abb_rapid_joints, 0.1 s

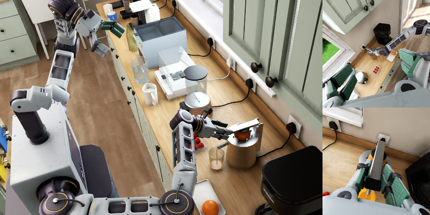R joints 84 24 -89 96 -148 74 80, 720 0 226, 81 0 -58, 0 -100 0, 34. L joints 122 64 -52 117 -66 94 25, 371 191 665, 61 -47 -64, -66 -75 -8, 112. Torso joints 441. Camera 266 -882 1257, 16 73 -66, 94 -32 -12
T_ROB_R: MoveAbsJ [84.4,24.1,-89.4,95.6,-148.5,74.3,80.1], vmax, fine, tool0;
T_ROB_R: g_MoveTo 34.5;
T_ROB_L: MoveAbsJ [121.9,64.1,-51.9,117.0,-65.7,93.5,25.4], vmax, fine, tool0;
T_ROB_L: g_MoveTo 112.0;
Set_torso [441.5];

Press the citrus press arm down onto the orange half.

T_ROB_R: MoveAbsJ [84.0,24.1,-89.7,95.3,-148.4,73.9,80.1], vmax, fine, tool0;
T_ROB_R: g_MoveTo 24.8;
T_ROB_L: MoveAbsJ [121.8,64.0,-52.0,116.9,-65.7,93.5,25.4], vmax, fine, tool0;
